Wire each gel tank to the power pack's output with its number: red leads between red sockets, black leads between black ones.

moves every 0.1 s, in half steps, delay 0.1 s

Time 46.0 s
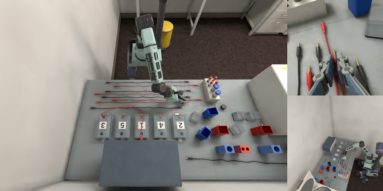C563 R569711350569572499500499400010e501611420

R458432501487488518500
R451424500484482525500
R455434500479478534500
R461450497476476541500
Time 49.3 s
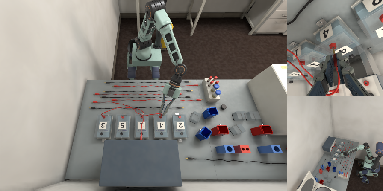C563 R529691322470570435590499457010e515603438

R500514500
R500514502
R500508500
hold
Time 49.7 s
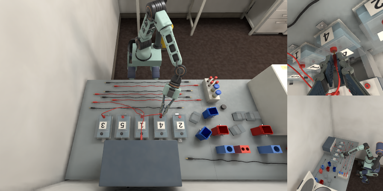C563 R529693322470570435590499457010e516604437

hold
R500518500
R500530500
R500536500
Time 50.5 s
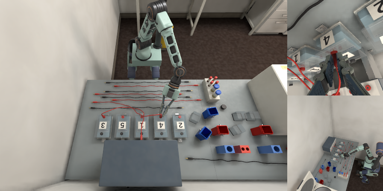C563 R529696322469568433590499457009e518604436

R500520500
R500506500
R500498500
R500494500
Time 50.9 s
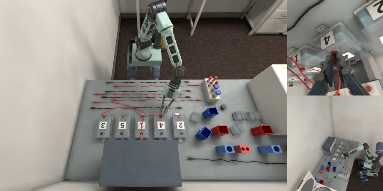C563 R529695322470570435590499457010e517604436

R500492500
hold
hold
R500492500498500500514
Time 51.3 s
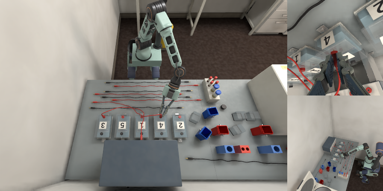C563 R529695322470571436590499457010e516604436

hold
hold
hold
hold
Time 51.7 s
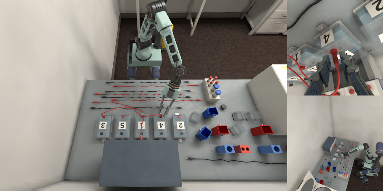C563 R529694322470570435590499457024e516604437

hold
R500502500
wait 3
R507478517
R514454534
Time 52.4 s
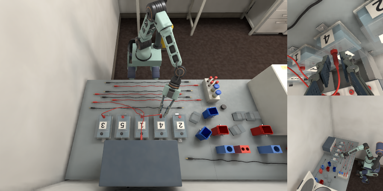C563 R529694322470570435590499457024e516603438

R508434549500504500500
R489434555502508500500
R443456548502518498500
R398486534503528495500
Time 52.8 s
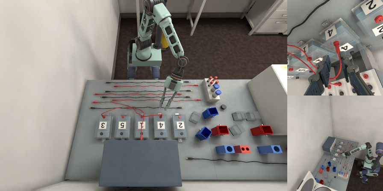C563 R529681333468570436589499454024e510599449

R374508524505534495500
R370514520503534495500
R372514520503534495500
R373514520504534497500
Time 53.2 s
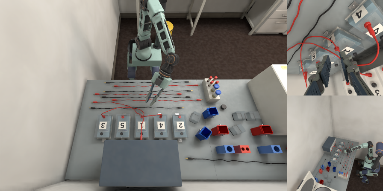C563 R502682338457573447575497434024e506598452

R375514519504534497500
R375516519503534495500
R373514518503534495500
R373514518503534495503
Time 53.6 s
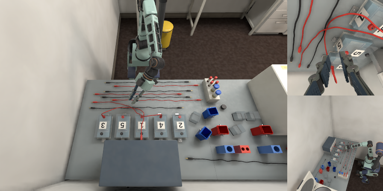C563 R474685342448576462556496417024e503598449

R375514519502534498500
R377514519502532498500
R375514519503532495500
R373514520503532495500
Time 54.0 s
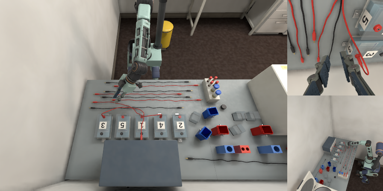C563 R447688346443579477533497406027e499600441

R379518519502532498500
R385522518502530498500
R399534513502526498500
R420544510502522498500
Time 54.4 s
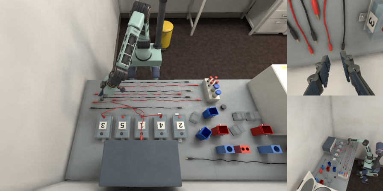C563 R421693350442581492510498401027e493606429

R446548505502516498500
R466546502500512500500
R486528498
hold
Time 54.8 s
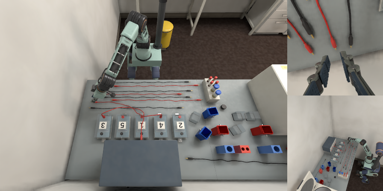C563 R410703351442582500498499400027e490611421

hold
hold
R500500500
R500512500500500500496
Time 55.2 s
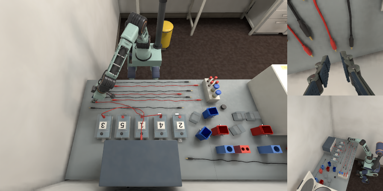C563 R410703351442582500499499400027e490611421

R504536497500498500500
R504544497
R502532500
R500518502
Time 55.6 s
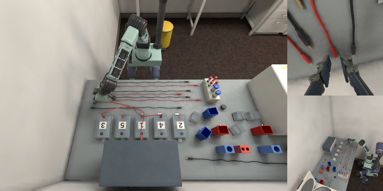C563 R410710350442581499499499400023e490613418

R500512500
hold
R500502500
R500500500500500500477
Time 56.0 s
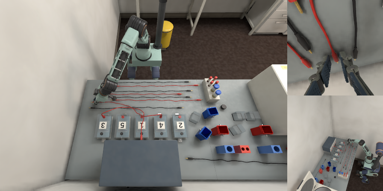C563 R410712350442581499500499400023e490613417

hold
hold
hold
hold
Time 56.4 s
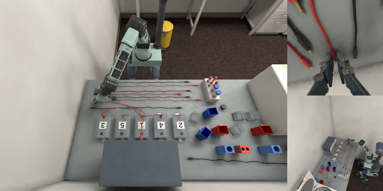C563 R410712350442581499500499400010e490613417

hold
hold
hold
R514476500500494500500
R532448499500486500500
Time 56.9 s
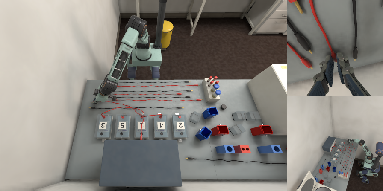C563 R411712350442581499500499400010e491612419

R551424499500478500500
R563416499500472500500
R583418498502462500500
R597428496502450500500
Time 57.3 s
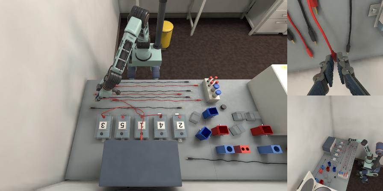C563 R423695350443581488519498402010e495603435

R598442493502444500500
R600452489502442498500
R597460475504442497500
R591464460508442497500
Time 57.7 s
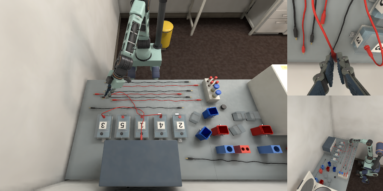C563 R444683348452581466557500418010e497597453

R584466447506442497500
R581466438502442498500
R577468430496442499500
R573470418494442499500
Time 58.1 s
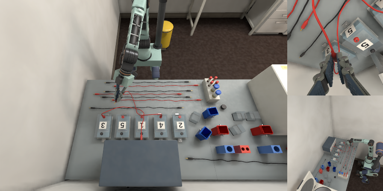C563 R463675337471583452586501450010e497597454

R569474403494444499500
R563484392496446501500
R543500385498458500500
R523510386498472500500
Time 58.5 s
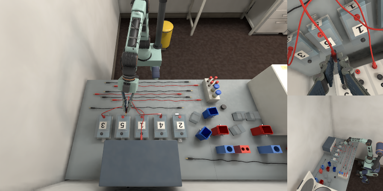C563 R477670315492582443599501487010e495601438

R509520397498484500500
R502520415498492500500
R497516434498496498500
R497514450
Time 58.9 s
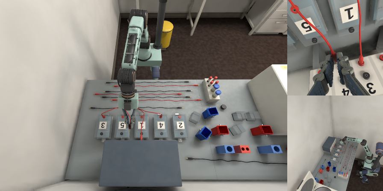C563 R479673295499582442600500498010e492611421

R498506474498498500500
hold
R498500500
hold
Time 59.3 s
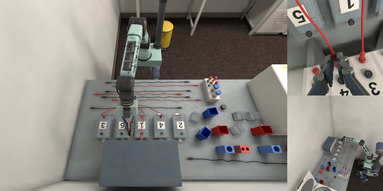C563 R479675290500581441600500500010e491613418

hold
hold
R501502496
R502504489
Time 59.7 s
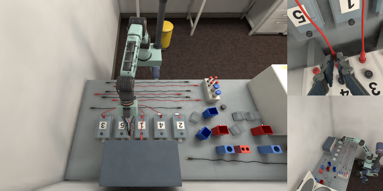C563 R479675290500581441600500499010e491613417

R502502486
R500500486
R500500488
R500502486
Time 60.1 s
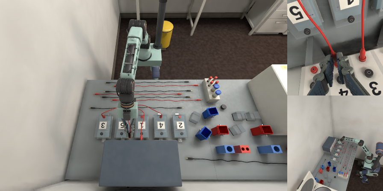C563 R479675287499581442600500499010e491615414

R500502478
R499502472
R500502465
R500502462
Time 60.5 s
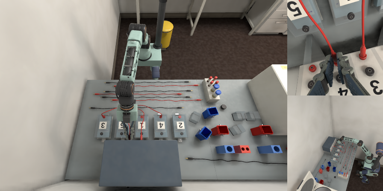C563 R479675284500583444600500500010e491620410

R500502464
hold
hold
hold
R498498488
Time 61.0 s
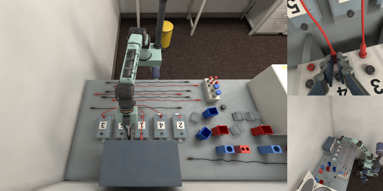C563 R479675282500583444600500500010e491622408

R498496498492500501510
R498496500494500501508
hold
hold
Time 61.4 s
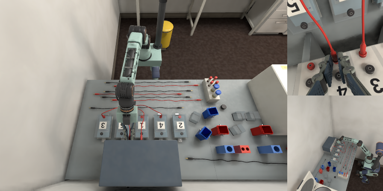C563 R479675282499582442600501500018e491619410

R500500502
R500500502
hold
hold
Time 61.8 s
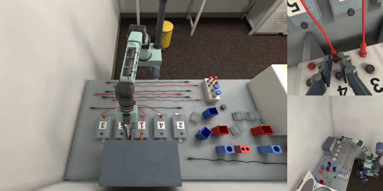C563 R479675282499581442600501500018e491619410

R499500506
R500498510
hold
R500500502
hold
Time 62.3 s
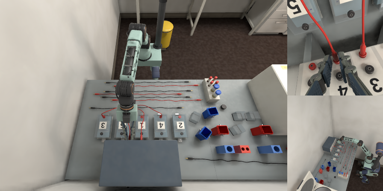C563 R479674284499581442600501500018e491618412

hold
R500498500500500500482
hold
hold
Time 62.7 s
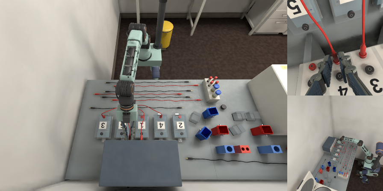C563 R479674284499581442600501500013e491618412

hold
hold
hold
hold
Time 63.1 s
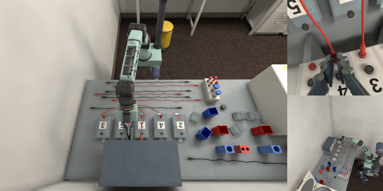C563 R479674284499581442600501500010e491618412

hold
R501504492
R501506484
R499506472
R500506464
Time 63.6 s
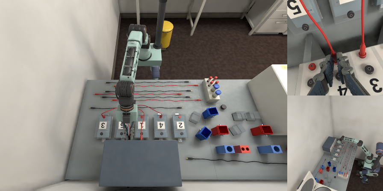C563 R479674284499583444600500500010e491620409

R500506462
hold
hold
hold
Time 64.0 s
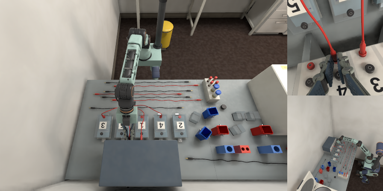C563 R479675282500583444600500500010e491622407

R500504486
R499504494
R500504500
R501504504
